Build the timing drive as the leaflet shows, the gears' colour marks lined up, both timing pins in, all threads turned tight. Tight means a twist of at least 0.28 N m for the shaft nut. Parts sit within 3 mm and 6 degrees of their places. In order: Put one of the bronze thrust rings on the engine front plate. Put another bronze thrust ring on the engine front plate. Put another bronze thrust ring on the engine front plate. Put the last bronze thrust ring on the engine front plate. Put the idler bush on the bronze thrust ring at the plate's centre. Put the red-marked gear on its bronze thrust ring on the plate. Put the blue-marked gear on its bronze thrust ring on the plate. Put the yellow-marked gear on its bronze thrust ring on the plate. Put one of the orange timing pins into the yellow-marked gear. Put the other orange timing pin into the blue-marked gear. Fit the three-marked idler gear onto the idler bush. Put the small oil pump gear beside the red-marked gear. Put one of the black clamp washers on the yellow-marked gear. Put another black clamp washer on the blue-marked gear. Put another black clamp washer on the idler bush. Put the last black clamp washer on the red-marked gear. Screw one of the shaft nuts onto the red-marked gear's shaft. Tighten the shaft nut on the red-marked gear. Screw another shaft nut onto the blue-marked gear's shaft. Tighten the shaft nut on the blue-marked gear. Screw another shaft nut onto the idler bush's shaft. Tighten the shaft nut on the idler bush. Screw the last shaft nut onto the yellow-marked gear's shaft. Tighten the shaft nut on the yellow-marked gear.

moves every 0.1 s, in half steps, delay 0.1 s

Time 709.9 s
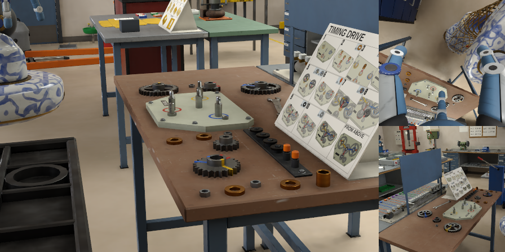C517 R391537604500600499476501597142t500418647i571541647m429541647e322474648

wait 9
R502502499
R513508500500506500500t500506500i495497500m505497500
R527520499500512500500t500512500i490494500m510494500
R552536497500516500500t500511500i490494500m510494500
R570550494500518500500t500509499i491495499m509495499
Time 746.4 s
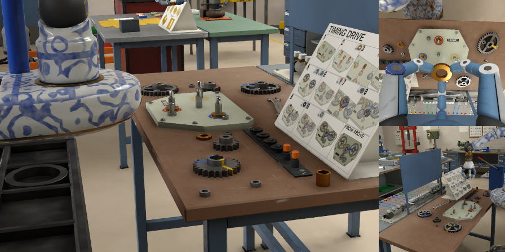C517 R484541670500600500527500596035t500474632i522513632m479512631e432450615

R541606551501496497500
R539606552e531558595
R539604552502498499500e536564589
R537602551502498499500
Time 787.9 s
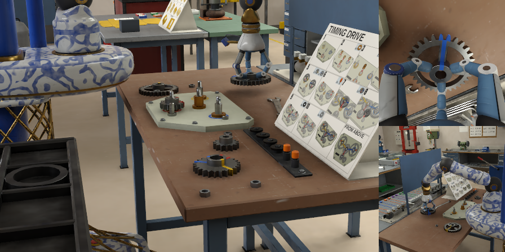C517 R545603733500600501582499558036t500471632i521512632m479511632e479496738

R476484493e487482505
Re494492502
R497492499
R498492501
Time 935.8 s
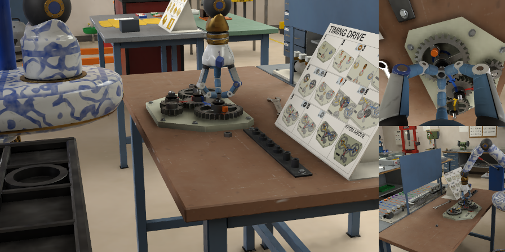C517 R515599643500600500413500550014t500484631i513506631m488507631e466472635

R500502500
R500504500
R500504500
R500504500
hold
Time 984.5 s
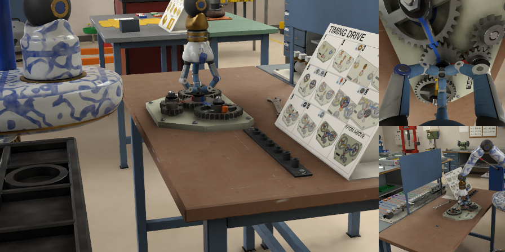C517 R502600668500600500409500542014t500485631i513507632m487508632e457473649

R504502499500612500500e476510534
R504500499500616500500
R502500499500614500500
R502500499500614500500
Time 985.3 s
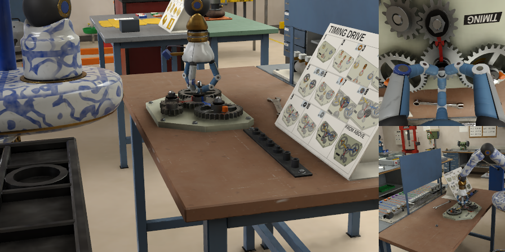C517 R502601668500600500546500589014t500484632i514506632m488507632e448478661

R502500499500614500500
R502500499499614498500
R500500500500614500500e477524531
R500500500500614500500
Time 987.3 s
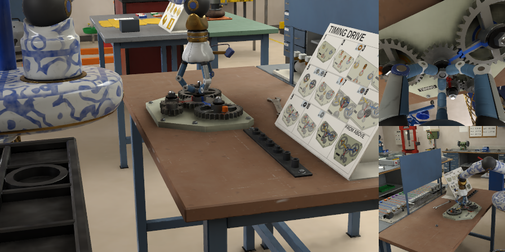C517 R502601668500600500446500416020t500482631i515509632m485509632e432499682

R500498500500386500500i502501500e511478488
R500498500500384500500
R499500498500386500500
R501498497500386500500m500501501e514474480
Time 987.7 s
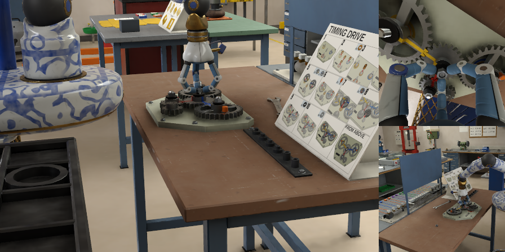C517 R502600668500600500524500403025t500480631i517510632m482510632e434494679

R499498498500386500500t500499501i501501501
R500498500500386500500
R500498500500386500500e517474477
R500498500500386500500i501500500
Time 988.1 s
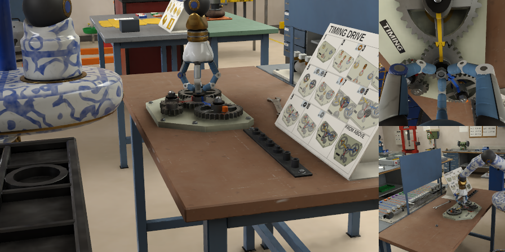C517 R502600668500600500588500452026t500479632i518511632m482511633e438488674

R500498500500384500500
R502498499500384500500e520476474
R499498498500386500500
R498498501500386500500
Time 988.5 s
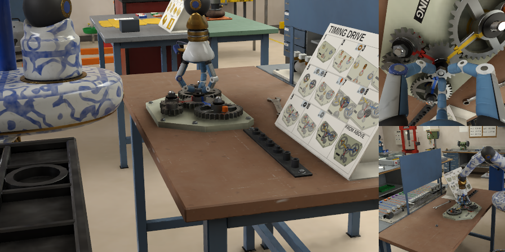C517 R502600668500600500594500534027t500479632i518510632m482511633e442483669

R500498500500386500500e520478474
R502498499500386500500
R500500500498384501500
R499498498500386500500
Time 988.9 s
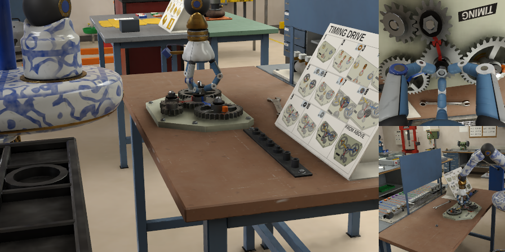C517 R502600668500600500538500593027t500479632i518510632m482511633e447478662

R499498498500386500500e519484470
R500498500500386500500
R500500500500386500500
R500500500500386500500
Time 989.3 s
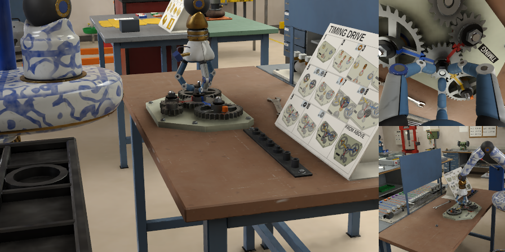C517 R502600668500600500457500590027t500479632i518510632m482511633e451475656

R499500498500386500500e519492470
R500498500500390500500t500503500i498499500m502498500
R500500500500414500500t500505500i496498500m504497500
R500498500500444500500i496498500m504497500
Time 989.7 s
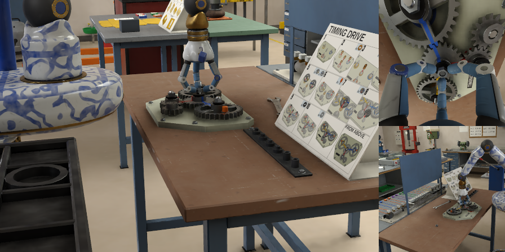C517 R502600668500600500405500531024t500480632i518510632m483510633e456473649

R500498500500472500500t500504500i496498500m504498500
Rt500503501i496498500m500500499
Rt500503501i501500500m500501500
Rt500504500i501500499
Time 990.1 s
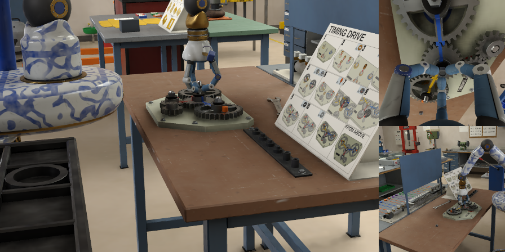C517 R502599668500600500401500513017t500485633i514508633m485509633e457472647

R500500500500504500500t500501499i496498498m504498498
R497502499500516500500t500502497i492496496m507495496
R497500499500536500500t500503497i492495496m508495495
R500500500500570500500i493497496m507496496e485504522
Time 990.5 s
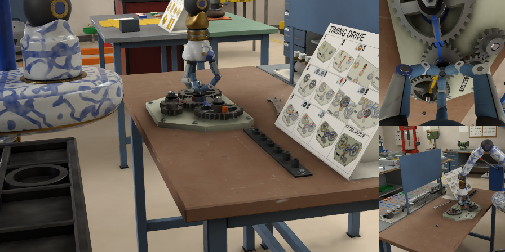C517 R502600668500600500402500521015t500486632i513507632m486508632e457472647

R500500500500598500500
R498500501500612500500t500504497i492497495m508496495
R500500500500614500500t500505497i491497495e474510535
R500500500500616500500t500505496m508495494
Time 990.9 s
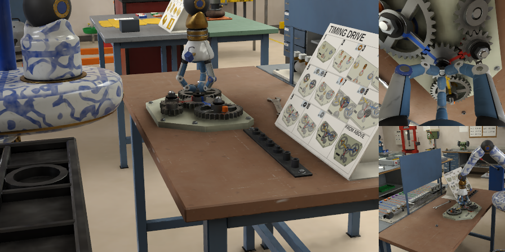C517 R502600668500600500439500580014t500486632i513507632m486508632e454473652

R500500500500616500500i491496495
R500500500500614500500e476516534
R500500500500612500500t500505497m508496495
R500500500500614500500
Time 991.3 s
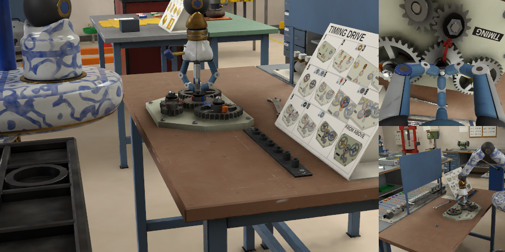C517 R502599668500600500518500598014t500486631i513507632m486507632e448476659

R500500500500616500500e476522534
R500500500500616500500
R502500499500614500500
R502500499500614500500e478526533
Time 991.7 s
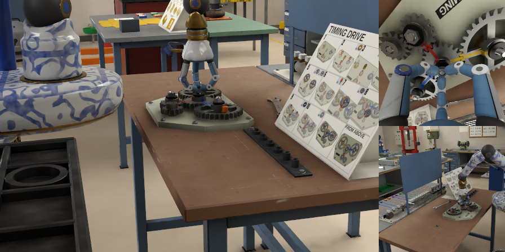C517 R502599668500600500586500552014t500486632i513507632m486507632e443480666

R502500499500614500500
R500500500500614500500
R500500500500614500500e480528526
R500500500500614500500
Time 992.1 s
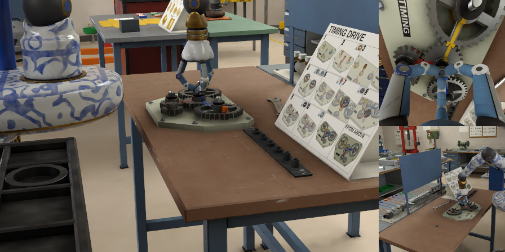C517 R502599668500600500596500471014t500486632i513507632m486507632e439485672

R500500500500614500500
R502500499500614500500e483530523
R499500498498616501500
R500500500498616501500e483534523
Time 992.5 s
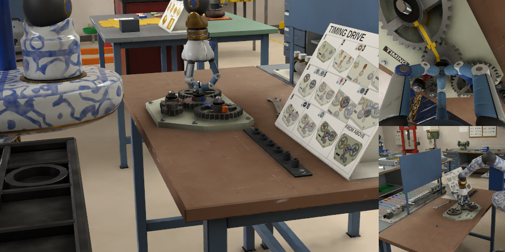C517 R502599668500600500543500410014t500486632i513507632m486507632e435491677

R500500500500614500500
R499500498500614500500
R499500498500610500500t500504497i493497495m506497496e488526515
R500500500500584500500t500501499i498499499m502499499
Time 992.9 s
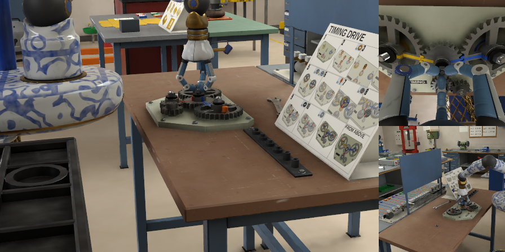C517 R502599668500600500462500408014t500486632i513507633m486507632e433496680

R498500501500552500500t500499500i501500500m499500500
R498500501500510500500t500498500i501501500m499501500
R500502500500470500500t500498500i502501500m498501500
R500502500500430500500t500497500i502502500m497502500e504488494
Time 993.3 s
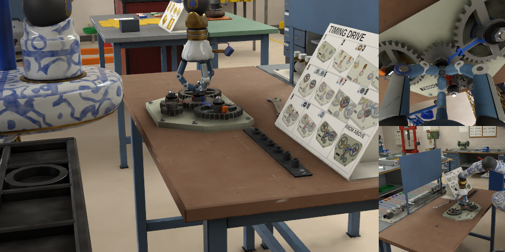C517 R502599668500600500439500421016t500484632i514508632m486508632e431499682

R500500500500400500500t500495500i505503500m495503500
R500500500499388498500i505503500m497502500e510476486
R499500498500384500500
R499498498500384500500i501501500e513474483
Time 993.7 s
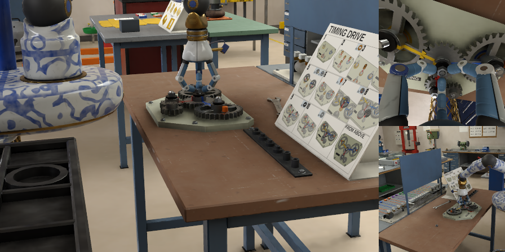C517 R502600668500600500505500400026t500480632i519511633m482510632e433495680

R502498499500386500500
R500500500500386500500t500499501i499499500
R500500500500384500500e516474479
R499498498500386500500
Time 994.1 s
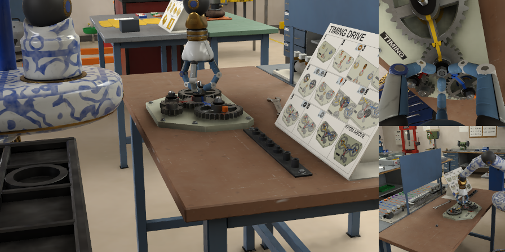C517 R502600668500600500578500437027t500479633i519511633m482510632e436489675

R500498500500386500500
R502500499500386500500e519476476
R502500499500384500500
R500500500500384500500
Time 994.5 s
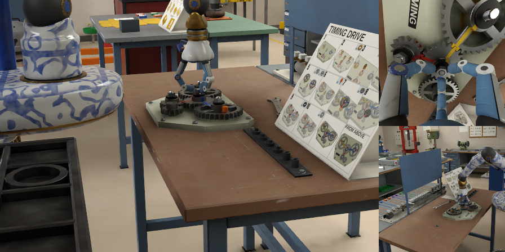C517 R502600668500600500599500516027t500478633i518510633m482510632e440484670

R499498498500386500500e520478472
R499498498500386500500
R500500500500384500500
R500500500500386500500
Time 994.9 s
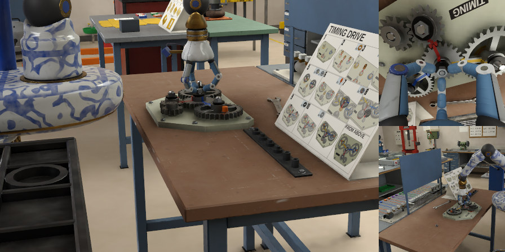C517 R502600668500600500554500584027t500478633i518510633m482510632e445479664

R500498500498386501500e520484472
R500498500498386501500
R500500500500386500500e522488471
R501500497500386500500
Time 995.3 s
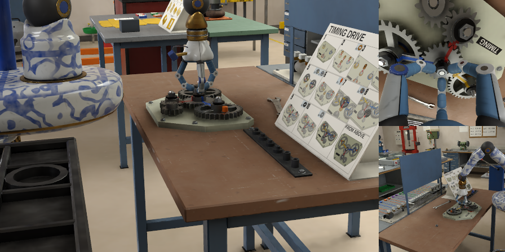C517 R502600668500600500474500596027t500478633i518510633m482510632e450475658

R499500498500386500500
R498500501500386500500e521490469
R500498500500390500500t500503500i498499500m502499501
R499500498500414500500t500505500i496498500m504498501
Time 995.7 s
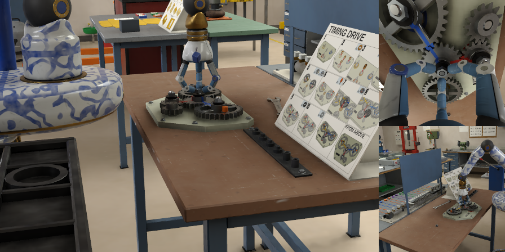C517 R502600668500600500411500545026t500478633i518510633m482510632e454473651

R500500500500444500500t500505500i496498500m504498500
R500500500500472500500t500505500i496498500m505497500
Rt500504500i496498500m501500500
Rt500499500i496497500
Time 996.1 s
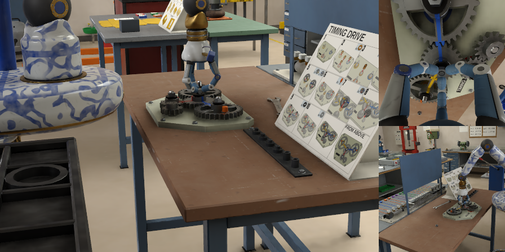C517 R502600668500600500401500511017t500484633i514508633m486508633e457472647

Rt500501499i499499499m503498498
R500500500500504500500t500503497i496498497m507496496
R500500500500518500500t500506496i495497495m509495494
R500500500500538500500t500505497i494497496m508496495
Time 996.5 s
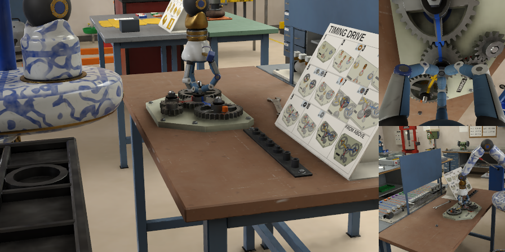C517 R502600668500600500401500513015t500485632i513507632m486508633e457472647

R500500500500572500500m506496496e483506525
R500500500500600500500m507495496
R500500500500612500500t500505498i493496496m508495495
R500500500500614500500t500505497i492496495m509494494e478512533
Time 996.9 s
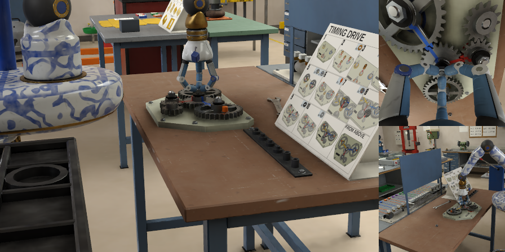C517 R502599668500600500424500565014t500485632i512507632m487508633e454473651

R500500500500614500500t500506497
R500502500500614500500i492495494e477516536
R502502499500616500500
R500502500500616500500e476520534
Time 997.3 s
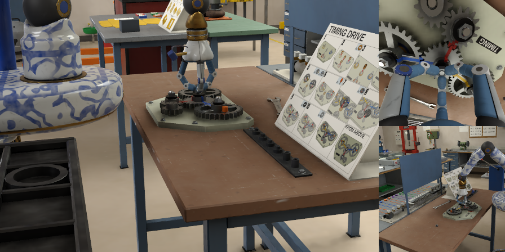C517 R502599668500600500496500600014t500486632i512507632m487508633e449475658

R500500500500614500500
R502500499500614500500e476522534
R502502499500614500500
R500502500500614500500
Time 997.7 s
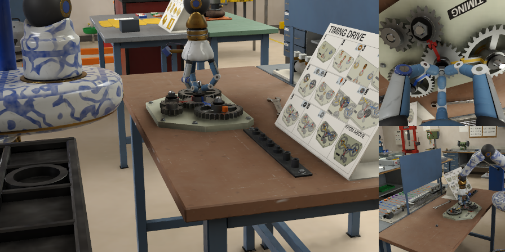C517 R502599668500600500572500569013t500485633i513507632m487507633e444479665

R500502500500614500500e476524530
R500500500500614500500
R500500500499614498500e478528529
R499500498500614500500
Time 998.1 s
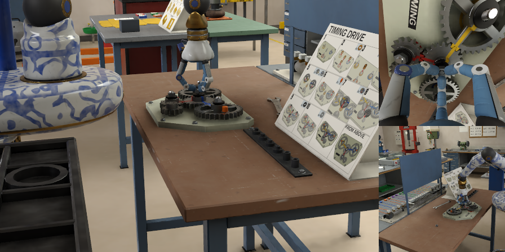C517 R502599668500600500600500493013t500485633i513507632m487507633e440484671

R500500500500614500500e480530526
R500500500500616500500
R500500500500616500500
R500500500500614500500e484528521
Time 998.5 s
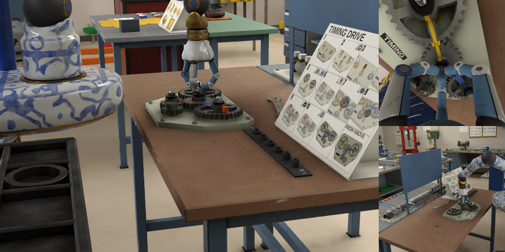C517 R502599668500600500561500421013t500486633i513507632m487507633e436490676

R500500500500614500500
R500500500500614500500e484532521
R500500500500614500500
R500500500498610501500t500504497i494496495m506495495
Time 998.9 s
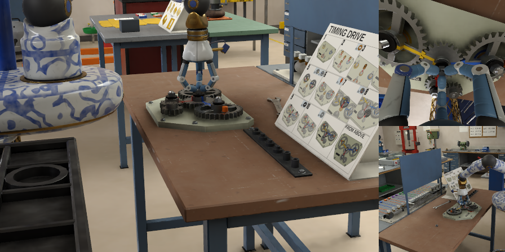C517 R502600668500600500483500401013t500486633i512507632m487507633e433496680

R500500500500586500500t500501499i498499499m502498499
R498500501500554500500t500499500i501500500m499500500e490514508
R498500501500512500500t500498500i501501500m499501500
R500502500500472500500t500498500i502501500m498501500
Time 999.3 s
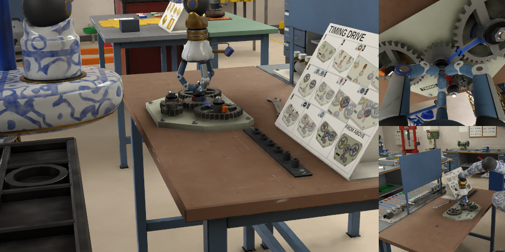C517 R502600668500600500435500424014t500485633i514507632m487507633e431500682

R502502499499430498500t500497500i502502500m497502500
R500500500499400498500t500495500i505503500m495503500e509482490
R500498500500388500500
R499498498498386501500t500497500
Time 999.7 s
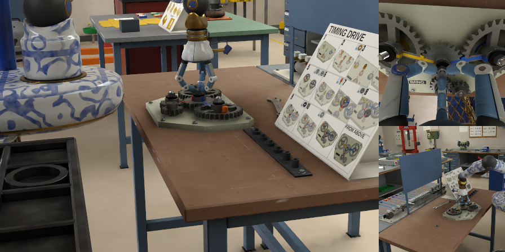C517 R502600668500600500484500401023t500480633i517510632m483510633e432497681

R502500499500384500500e513474483
R500500500500384500500
R499500498500386500500
R500498500500386500500e516472479
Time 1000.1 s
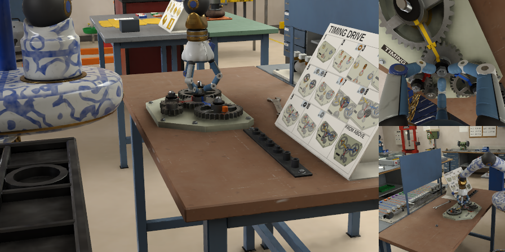C517 R502600668500600500563500422027t500479633i519511632m481511633e435492677

R500498500500386500500
R500500500500384500500e516476479
R499500498500384500500
R500500500500386500500
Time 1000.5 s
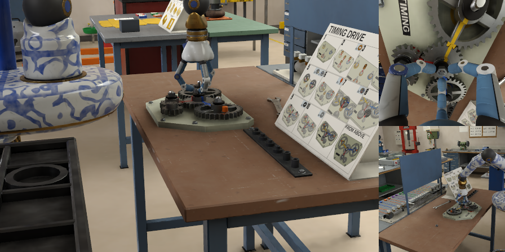C517 R502600668500600500600500495027t500479633i519511632m481511633e439486673

R500498500500386500500e520476472
R502498499500386500500
R500498500500386500500
R500500500500386500500e522480471
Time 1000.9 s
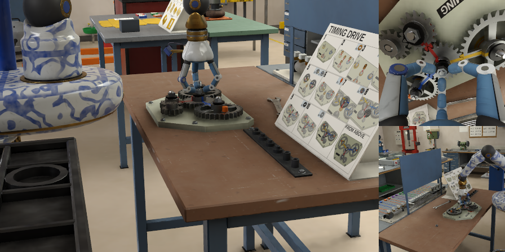C517 R502600668500600500571500571027t500479633i519511632m481511633e443481666

R499500498498386501500
R499500498498384501500
R500500500500384500500
R500498500500386500500e522486471
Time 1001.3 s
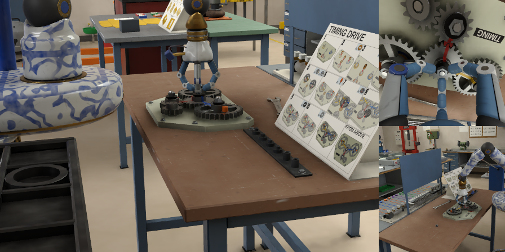C517 R502600668500600500495500600027t500479633i519511632m481511633e448477660

R500498500500386500500
R500500500500386500500
R501500497500386500500e523490469
R499498498500390500500t500504500i498499500m503498500
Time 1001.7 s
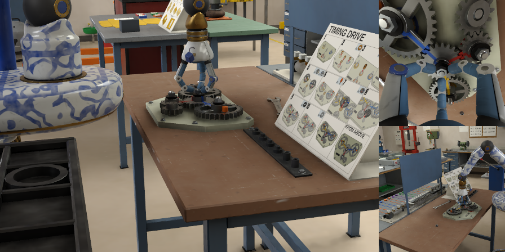C517 R502600668500600500422500563027t500479633i519511632m481511633e453474653

R498500501500416500500t500506500i496498500m505497500
R500500500500444500500i496498500
R502500499500472500500t500504500i496497500m505497500
Rt500504500i496497500m505497500
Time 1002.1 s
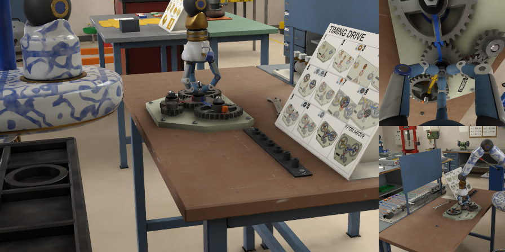C517 R502600668500600500401500512018t500484633i515509632m485508633e457472648

Rt500499500i496497500m500500499
Ri498499500
R500500500500504500500t500502498i497499498m505497497
R500500500500520500500t500504498i496498497m507496497
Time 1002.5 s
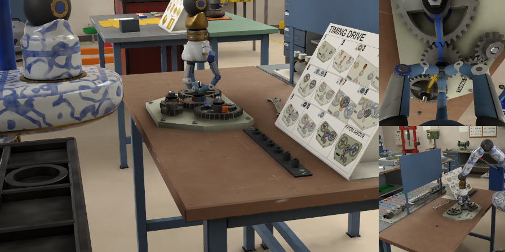C517 R502600668500600500401500511016t500484633i513507633m485508633e457472648

R500500500500540500500
R500502500500572500500e483508525
R500502500500600500500
R500504500500614500500m506496496
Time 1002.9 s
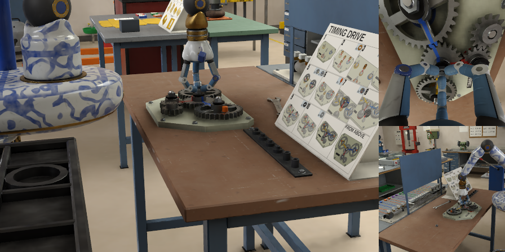C517 R502599668500600500412500548014t500485632i513507632m487508633e455473650

R500504500500616500500e477514536
R500504500500616500500
R500504500500616500500
R500504500500616500500e477520538
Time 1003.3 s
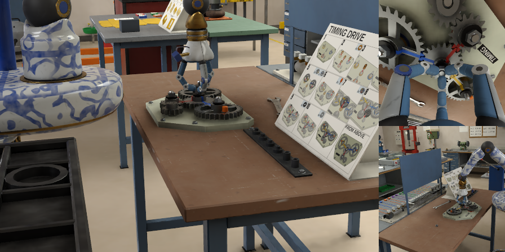C517 R502600668500600500476500597014t500485632i513507632m487508633e450475657

R500504500500618500500
R500504500500618500500e477524536
R500504500500616500500
R500504500500616500500e478528533
